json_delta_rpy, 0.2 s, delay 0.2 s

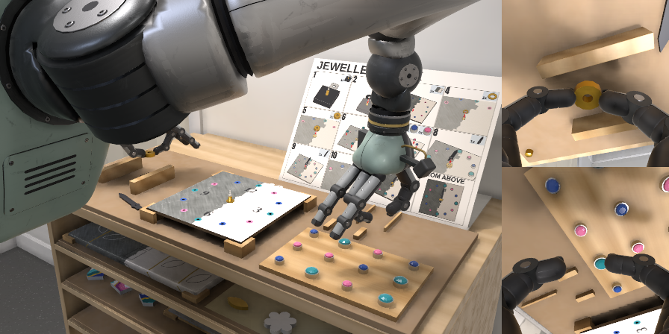R 489 -307 93, 0 1 -100, -91 42 0, 31, tips 0 -25 129, 23 102 129, 0 24 131, -23 102 129. L 515 243 77, 1 -1 -100, -93 37 -1, 18, tips 0 20 128, 23 -103 129, 0 -15 130, -23 -99 132. Base. Camera -210 -577 465, 75 56 -36, 59 -80 -1

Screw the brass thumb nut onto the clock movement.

{"left": {"position": {"x": -4.3, "y": -51.9, "z": 0.5}, "rotation": {"roll": 0.2, "pitch": 0.0, "yaw": 0.4}, "grip": 0.03}}
